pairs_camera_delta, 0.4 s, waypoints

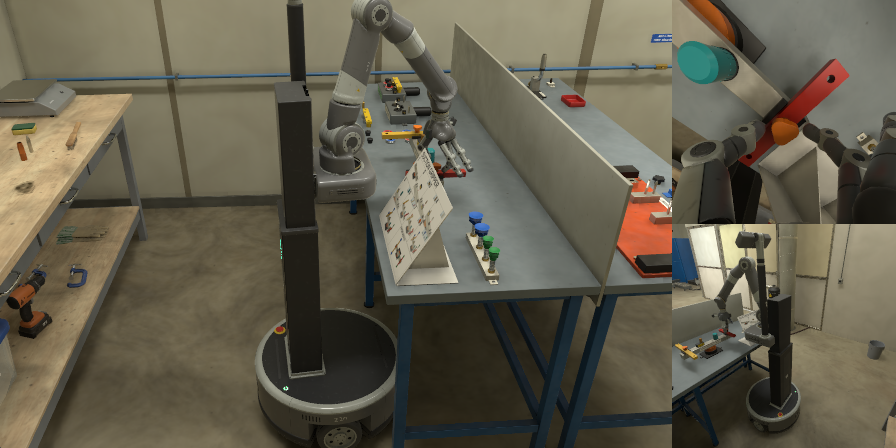R 366 -218 2143, 2 86 51, 70 36 -62, 51, tips 0 -38 175, 30 124 157, 0 36 178, -30 124 157. Base. Camera 1078, -1 -86 -51

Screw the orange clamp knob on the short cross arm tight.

position x=-2 y=+0 z=+0 rotation rx=-0.6 ry=-39.2 rz=-23.0 grip=+1 thumb thumb_x=+0 thumb_y=+0 thumb_z=+0 index index_x=+0 index_y=-1 index_z=+1 middle middle_x=+0 middle_y=+0 middle_z=+0 ring ring_x=+0 ring_y=+0 ring_z=+0 | base forward=+0 left=+0 turn_left=+0.0
